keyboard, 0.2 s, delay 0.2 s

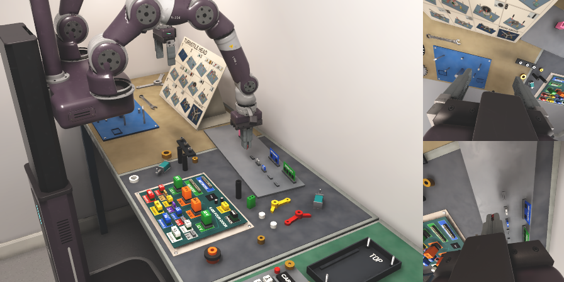R 96 756 1355, 1 100 1, 93 -1 36, 4. L -194 558 1689, 0 100 0, 51 0 -86, 94. Base. Camera 846, -1 48 88, 100 3 0

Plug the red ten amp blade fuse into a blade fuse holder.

R> a32 r1 s50 q1 x4
